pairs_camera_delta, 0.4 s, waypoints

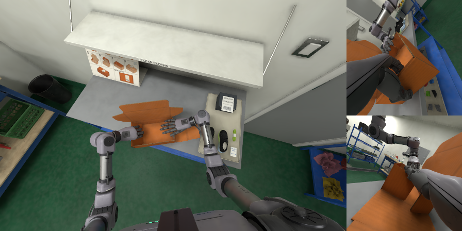R 7 115 785, -47 51 72, -86 -9 -50, 28, tips 54 105 74, 30 142 99, 5 153 102, -20 145 98, -44 123 82. L -242 125 752, 3 5 100, -99 15 2, 44, tips 15 -20 124, 23 -79 125, 5 -78 125, -13 -75 122, -34 -75 110. Base. Head -8 69. Camera 788, 0 -36 -93

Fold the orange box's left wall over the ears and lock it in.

R: position x=+1 y=+7 z=+6 rotation rx=+0.3 ry=+0.3 rz=-0.3 grip=+3 thumb thumb_x=+3 thumb_y=-1 thumb_z=+1 index index_x=+0 index_y=+1 index_z=-2 ring ring_x=+0 ring_y=+0 ring_z=+0 little little_x=+0 little_y=+0 little_z=+2 | L: position x=-7 y=+0 z=+5 rotation rx=+5.5 ry=-1.2 rz=-0.3 grip=-11 thumb thumb_x=+0 thumb_y=-5 thumb_z=-1 index index_x=+0 index_y=+8 index_z=+0 middle middle_x=+0 middle_y=+4 middle_z=+0 ring ring_x=+0 ring_y=+4 ring_z=+0 little little_x=+1 little_y=+4 little_z=+0 | base forward=+0 left=+0 turn_left=+0.0
